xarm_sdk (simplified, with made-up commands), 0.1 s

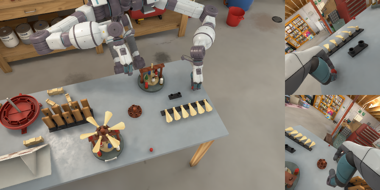R 657 -204 273, 5 -1 -100, 99 -13 5, 21, tips 24 29 134, 25 87 135, 9 54 92. L 796 234 28, 4 -2 -100, -96 26 -5, 5, tips 21 -39 153, 24 -76 155, 9 -54 92. Base. Camera 1475 -479 1299, -50 23 -83, 42 91 0
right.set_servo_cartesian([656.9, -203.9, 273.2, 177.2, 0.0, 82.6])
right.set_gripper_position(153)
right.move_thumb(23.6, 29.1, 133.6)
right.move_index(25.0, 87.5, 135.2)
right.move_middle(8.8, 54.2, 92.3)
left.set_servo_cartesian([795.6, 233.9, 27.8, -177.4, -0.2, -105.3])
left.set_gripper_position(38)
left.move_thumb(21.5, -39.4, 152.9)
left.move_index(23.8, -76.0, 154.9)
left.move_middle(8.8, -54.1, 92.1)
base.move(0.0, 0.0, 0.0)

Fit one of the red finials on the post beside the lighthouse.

right.set_servo_cartesian([656.7, -204.2, 273.6, 177.1, -0.1, 82.6])
right.move_thumb(24.2, 28.4, 133.5)
right.move_index(25.1, 87.1, 135.2)
right.move_middle(8.8, 53.9, 92.3)
left.set_servo_cartesian([777.5, 215.8, 64.8, -177.4, -0.2, -104.3])
left.set_gripper_position(0)
left.move_thumb(22.2, -47.8, 150.9)
left.move_index(24.5, -68.6, 152.1)
left.move_middle(8.8, -54.1, 88.1)
base.move(0.1, 0.0, 0.0)
